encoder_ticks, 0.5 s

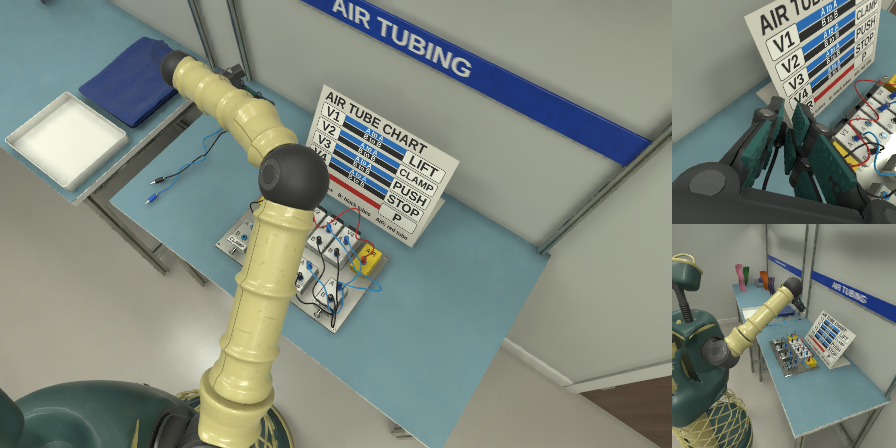R joints 129 20 45 83 -85 -97 -39, 868 -260 269, 10 -70 -71, -98 4 -18, 12. Torso joints 576. Base. Camera 90 -446 1191, 43 0 -90, -1 -100 0
3510,2280,2563,2988,1076,939,1600,12,576,0,0,2048

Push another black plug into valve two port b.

3628,2391,2524,3129,1275,914,1889,0,576,0,0,2048
